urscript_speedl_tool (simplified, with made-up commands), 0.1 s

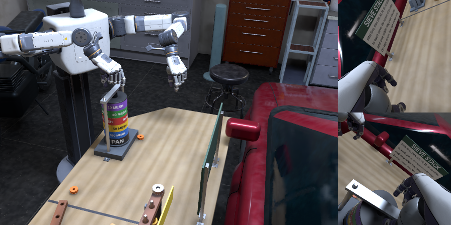R -209 619 1192, 1 100 0, 96 -1 -27, 33, tips 15 15 124, 15 80 125, 6 45 68, -10 41 61, -22 40 55. L 38 710 1369, 0 100 1, -41 0 91, 23, tips 15 -21 124, 15 -73 125, 7 -43 74, -10 -40 66, -21 -39 60. Base. Camera 917, 1 53 85, 100 -3 0

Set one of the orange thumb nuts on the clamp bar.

right: speedl(in_tool([-0.163, 0.012, -0.043, 0.00, 0.00, 0.00]), a=5)
right: rq_move(169)
right: set_thumb([0.000, 0.000, 0.000])
right: set_index([0.000, 0.000, 0.000])
right: set_middle([0.000, 0.000, 0.000])
right: set_ring([0.001, 0.001, -0.012])
right: set_little([0.002, -0.005, 0.011])
left: speedl(in_tool([0.000, 0.000, 0.000, 0.00, 0.00, 0.00]), a=5)
left: rq_move(195)
left: set_thumb([0.000, 0.000, 0.000])
left: set_index([0.000, 0.000, 0.000])
left: set_middle([0.000, 0.000, 0.000])
left: set_ring([0.000, 0.000, 0.000])
left: set_little([0.000, 0.000, 0.000])
set_base([0.000, 0.000, 0.00])
